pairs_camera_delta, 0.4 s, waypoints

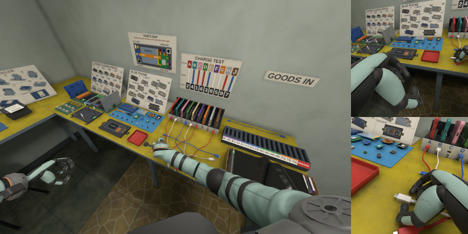R -132 181 776, -53 44 73, 42 -60 68, 14, tips 14 21 91, 14 58 92, 6 37 57. L -375 202 427, 54 51 68, 29 64 -71, 14, tips 14 -21 90, 14 -58 92, 5 -36 62. Base. Head -15 39. Camera 1455, 2 -74 -67

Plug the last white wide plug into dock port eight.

R: position x=+11 y=-30 z=-27 rotation rx=+0.4 ry=-0.6 rz=+0.2 grip=-1 thumb thumb_x=+0 thumb_y=+0 thumb_z=+0 index index_x=+0 index_y=+1 index_z=+0 middle middle_x=+0 middle_y=+0 middle_z=+5 | L: position x=+1 y=+0 z=+0 rotation rx=+0.3 ry=-0.1 rz=+0.2 grip=+1 thumb thumb_x=+0 thumb_y=+0 thumb_z=+0 index index_x=+0 index_y=+0 index_z=+0 middle middle_x=+0 middle_y=+0 middle_z=+0 | base forward=+0 left=+0 turn_left=+0.0 | head pan=-0.2 tilt=+0.0
